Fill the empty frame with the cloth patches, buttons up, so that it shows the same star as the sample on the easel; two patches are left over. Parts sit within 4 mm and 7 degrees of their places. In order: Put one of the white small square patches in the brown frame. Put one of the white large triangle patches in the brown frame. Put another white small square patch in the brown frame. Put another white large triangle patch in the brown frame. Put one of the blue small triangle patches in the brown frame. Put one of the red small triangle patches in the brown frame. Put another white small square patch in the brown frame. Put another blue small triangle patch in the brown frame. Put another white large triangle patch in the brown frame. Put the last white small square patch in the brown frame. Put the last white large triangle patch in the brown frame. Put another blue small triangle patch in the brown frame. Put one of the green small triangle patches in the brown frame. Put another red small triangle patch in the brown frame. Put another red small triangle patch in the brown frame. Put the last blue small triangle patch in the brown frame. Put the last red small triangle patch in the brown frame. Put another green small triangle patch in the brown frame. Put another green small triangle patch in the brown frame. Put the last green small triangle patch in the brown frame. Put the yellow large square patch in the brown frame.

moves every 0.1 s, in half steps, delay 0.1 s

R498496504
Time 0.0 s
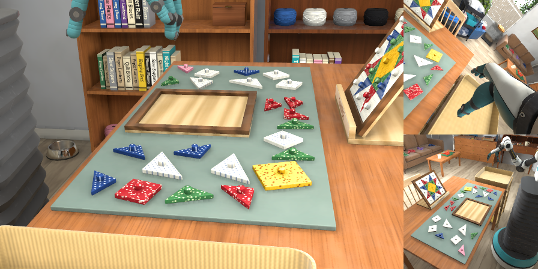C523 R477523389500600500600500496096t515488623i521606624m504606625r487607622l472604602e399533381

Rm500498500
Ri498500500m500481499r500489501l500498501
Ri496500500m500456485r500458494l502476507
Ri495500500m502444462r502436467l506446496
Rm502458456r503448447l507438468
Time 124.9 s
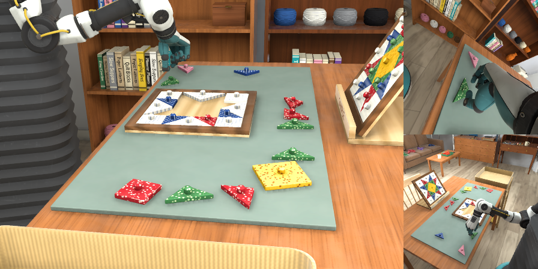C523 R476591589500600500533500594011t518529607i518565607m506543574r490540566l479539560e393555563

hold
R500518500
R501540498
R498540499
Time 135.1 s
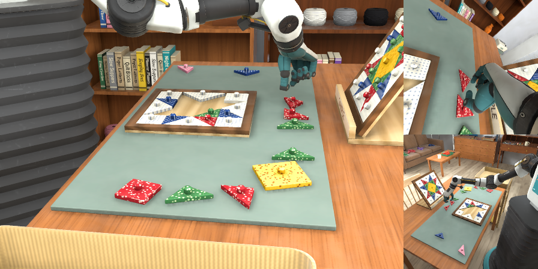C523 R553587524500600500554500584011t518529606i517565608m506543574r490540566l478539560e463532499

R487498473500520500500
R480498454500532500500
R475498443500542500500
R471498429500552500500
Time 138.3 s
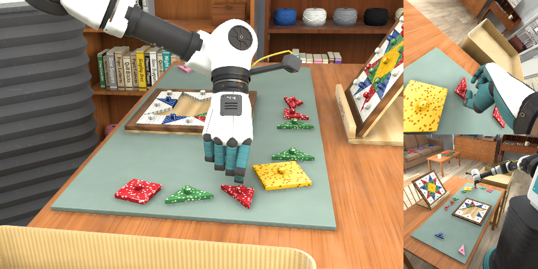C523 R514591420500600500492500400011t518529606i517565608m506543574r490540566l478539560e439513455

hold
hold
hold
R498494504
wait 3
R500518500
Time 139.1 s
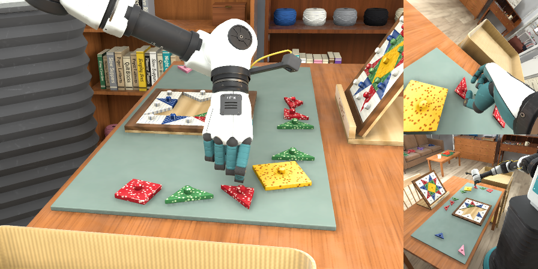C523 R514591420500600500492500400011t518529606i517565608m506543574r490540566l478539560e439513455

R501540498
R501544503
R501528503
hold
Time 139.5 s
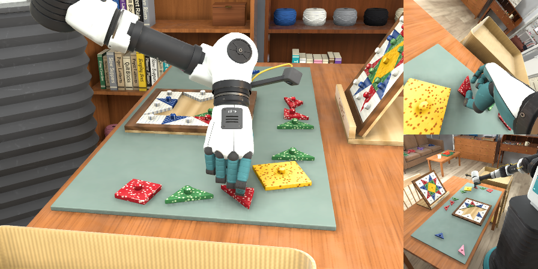C523 R515598420500600501492501400011t518529606i517565608m506543574r490540566l478539560e440523462

R496500503
hold
hold
Rt500505500i501495500
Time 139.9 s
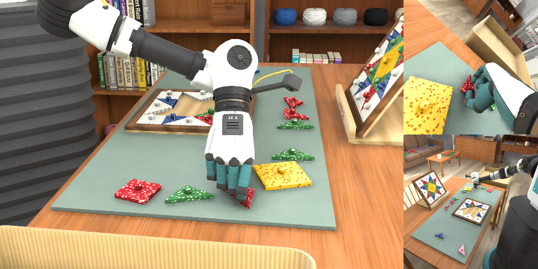C523 R515599420500600500492500400011t518529606i517565608m506543574r490540566l478539560e440524463

hold
Ri501495500
Ri500495500
Ri500495500
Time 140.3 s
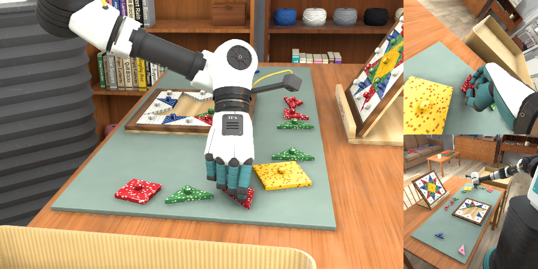C523 R515599420500600500492500400004t518533606i518560608m506543574r490540566l478539560e440524463

Rt500498499i500499499
Rt500501498i500498498m500500498r500501498l501501498
Rt500502498m500500497r500500497
R497492501t500504499i500497499m500500497l501500497
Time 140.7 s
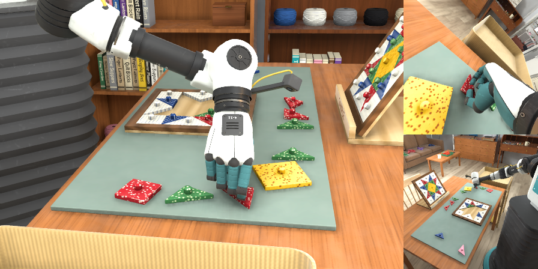C523 R515599420500600500492500400003t518533605i518558607m507543573r490540564l479540558e440524463

R497484501m500500497r500500497l500500497
R497472501i500496499m500500497r500500497
R498462504i501495498m500500497r500500497l500500498
R501458512500496500500t500503499m500500497r500500497l501501498
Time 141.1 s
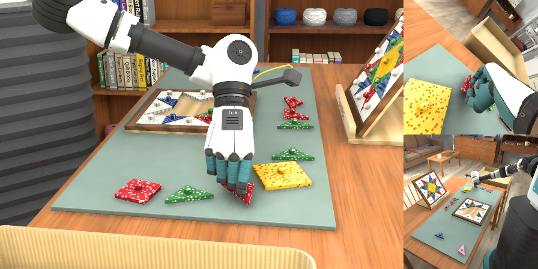C523 R515596420500600500492500400002t518534606i518558608m507543569r490540561l479540555e440521461

R507456530500488500500m500500497l501501498
R512466555500476500500
R515482581500466500500m500501498r500501499l500501499
R519494601502458501500
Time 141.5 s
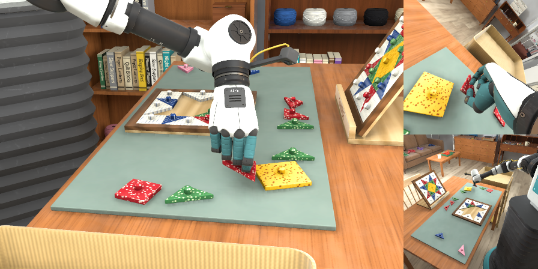C523 R517589430501600499508499400003t517534606i518558608m507544566r490540559l479541553e438510453

R519496617502450501500
R518496625500446500500m500500499r500501499l500500499
R514496628500444500500
R511498629500444500500
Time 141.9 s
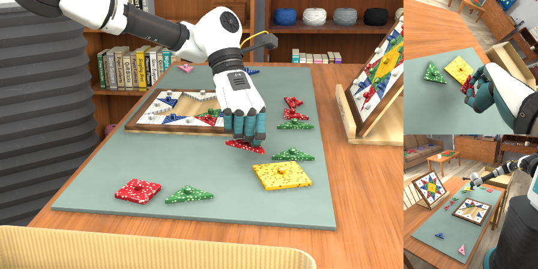C523 R521589451500600500539500408003t517534606i518558608m507544565r490541558l479541552e436513454

R510498628500444500500
R505498628503444499500
R500498625503446499500
R494498627500444500500
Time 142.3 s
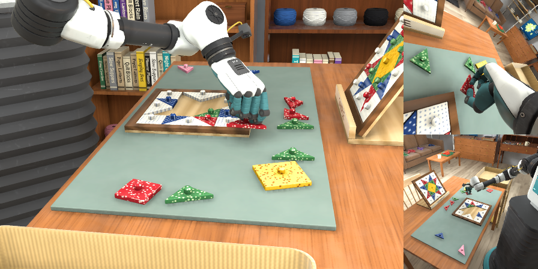C523 R522589481500600500575500434003t517534606i518558608m507544565r490542558l478541552e430530463

R491498625500446500500
R487498628500444500500
R484498626500446500500
R480498620500448500500
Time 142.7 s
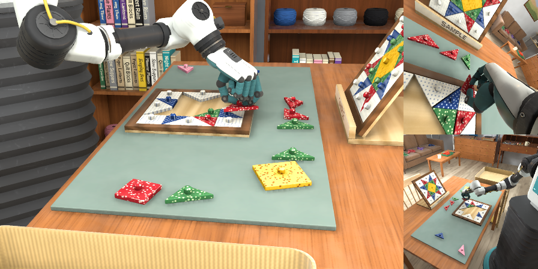C523 R520589504500600499593500463003t517534606i518558608m507544565r490542558l478541552e426541473

R478498610502452501500
R479500590502460501500
R483502570501470498500
R487502543501480498500
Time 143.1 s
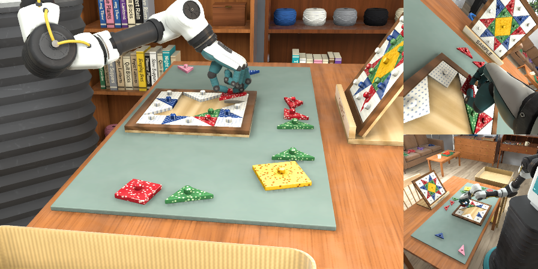C523 R516589526501600500600499496003t517534606i518558608m507544565r490542558l478541552e420553490

R495500520
hold
hold
hold
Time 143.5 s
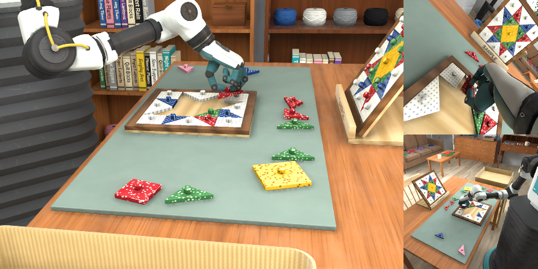C523 R515590528501600500600499500003t517534606i518558608m507544565r490542558l478541552e419553492

hold
hold
R497500501
hold
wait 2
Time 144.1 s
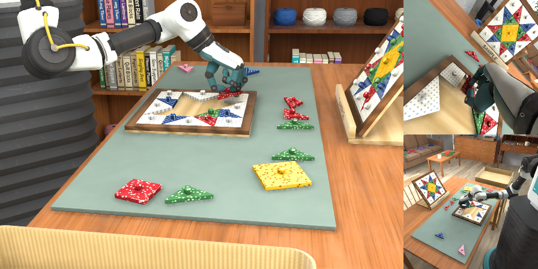C523 R515590528501600500600499500003t517534606i518558608m507544565r490542558l478541552e419553492

R498514504
R498530504500498500500
R498532504
R499522502
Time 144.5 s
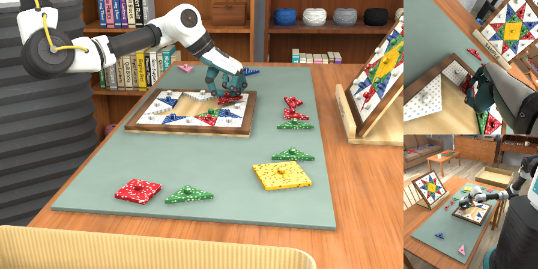C523 R515595529500600500600500501003t517534606i518558608m507544565r490542558l478541552e418554493

R501512503
R504504502
R507500504
R509498504
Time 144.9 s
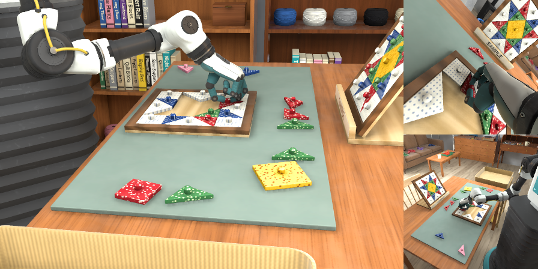C523 R515597529501600500600499501003t517534606i518558608m507544565r490542558l478541552e417555494

R509498504
R508498502
hold
R502498501
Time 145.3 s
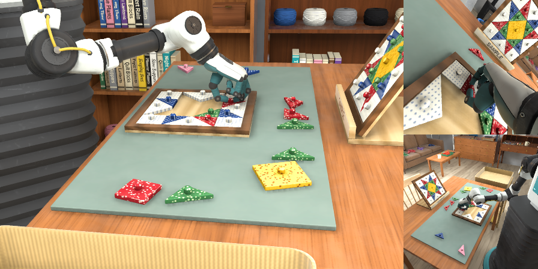C523 R517597529501600500600499501003t518534606i518558608m507544565r490542558l478541552e419555496

hold
hold
R499498502499500502500t500501500i500498499
Rt500501500i500499500
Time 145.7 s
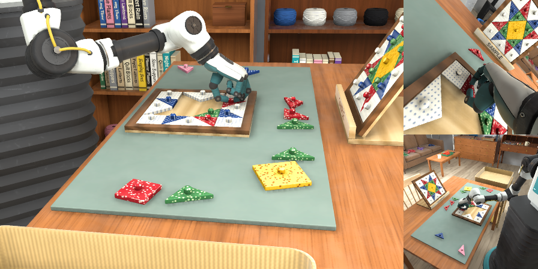C523 R517597529500600500600500501003t518533606i518558608m507544565r490542558l478541552e419555496

Rt500498500i500502500
Rt500496500i500504500
Rt499494500i499508500m500500502r500500502l500500502
Ri499507500m500499506r500498503
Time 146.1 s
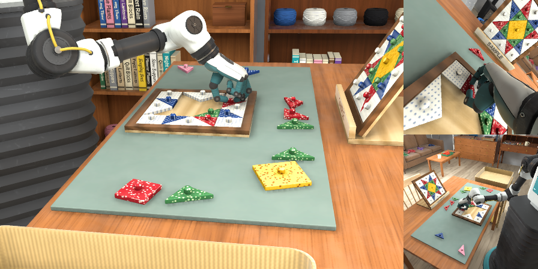C523 R517597529500600500600500501009t518530606i518562608m507544565r490542558l478541552e419555496

Rt500499500i499504500m500500506r500499506l500498505
Rm500500506l500499503
R499490502m500500504r500500504l500500503
R499478502l500500502
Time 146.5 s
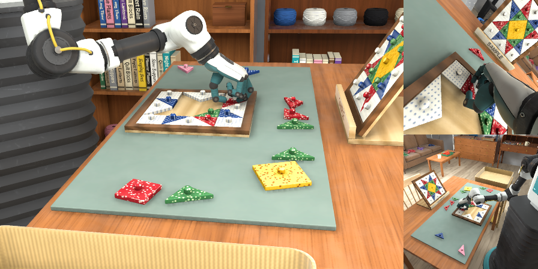C523 R517597529500600500600500501012t518528606i517566608m507544572r490540564l478540557e420555496

R505466498500496500500i500499500m500500502r500500502
R517456493500486500500
R535462484500474500500l501500501
R550478476500462500500
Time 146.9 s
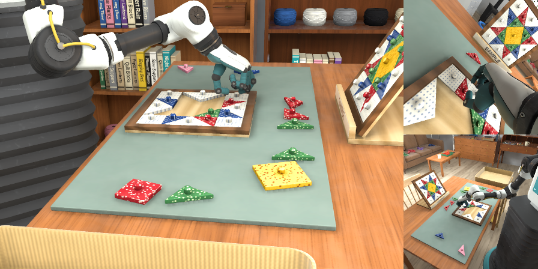C523 R521590528500600500599500511011t518528606i517565608m507544574r490540566l478540558e425551490

R563492469500452500500
R572496464500444500500l500499501
R574496463500440500500
R577496463501440498500
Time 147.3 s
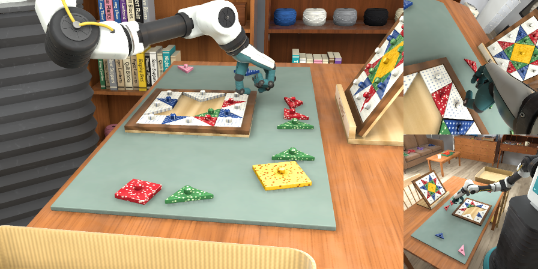C523 R535590520499600499588501547011t518529606i517565608m507544574r490540566l479539559e439541481

R574496463501444498500
R569494465501448498500
R556496474501454498500
R541500480501464498500
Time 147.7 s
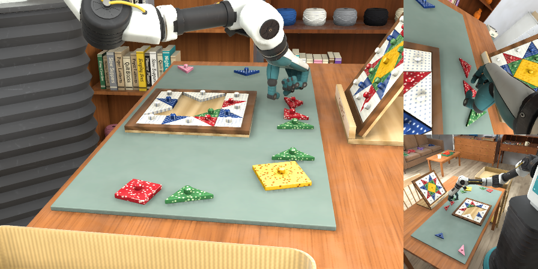C523 R550590513500600500565500576011t518529606i517565608m507544574r490540566l479539560e456533488

R523504489500476500500
R509502496
hold
hold
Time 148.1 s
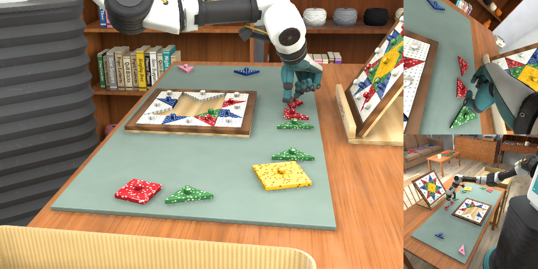C523 R553591512500600500557500582011t518529606i517565608m507544574r490540566l479539560e463529493

hold
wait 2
R496494500
hold
R496494500
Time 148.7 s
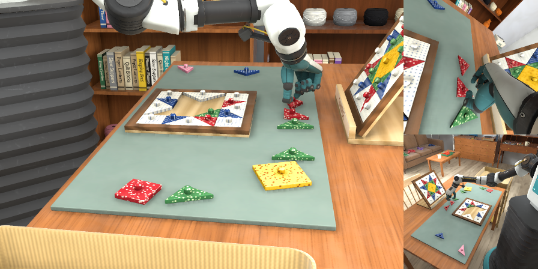C523 R553591512500600500557500582011t518529606i517565608m507544574r490540566l479539560e463530493

hold
hold
R496518503
R496540503
R496542503
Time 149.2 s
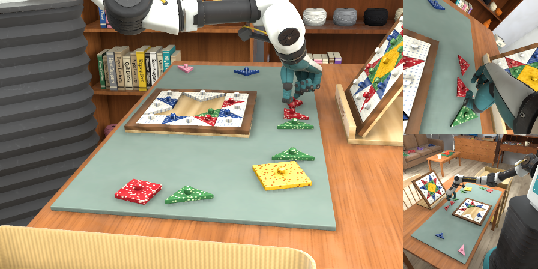C523 R553592512500600500557500582011t518529606i517565608m507544574r490540566l479539560e463530494

R497524501501498498500
R496508500
hold
hold
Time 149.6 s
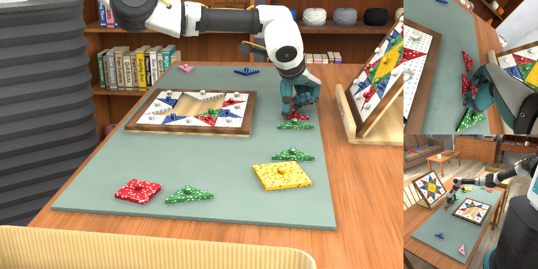C523 R553599512500600500556500583011t518529606i517565608m507544574r490540566l479539560e465530498

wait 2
Rt500505500i501495500
hold
Ri501495500
Rt500502500i501495500
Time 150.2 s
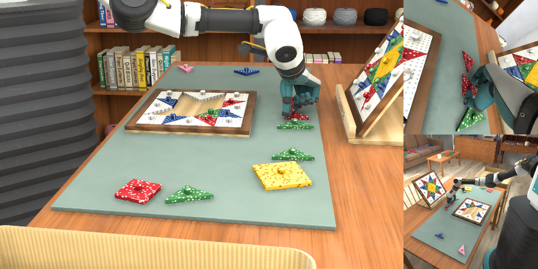C523 R553599512500600500556500583005t518532607i518561608m507544574r490540566l479539560e465530498

Ri500495500
Rt500498499i500498499
Rt500501498i500497497m500500497r500500498l501501498
Rr500500497
R497492501t501505498i501497498m500500497l501500497
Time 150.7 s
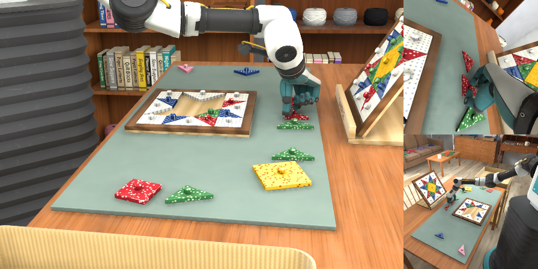C523 R553599512500600500556500583004t518532606i518558607m507544573r490540565l479539559e465530498

R497484501m500500497r500500497l500500497
R497474501t500503499m500500497r500500497
R496464500i500496499m500500497l500500498
R487460504m500500497r500500497l500501498
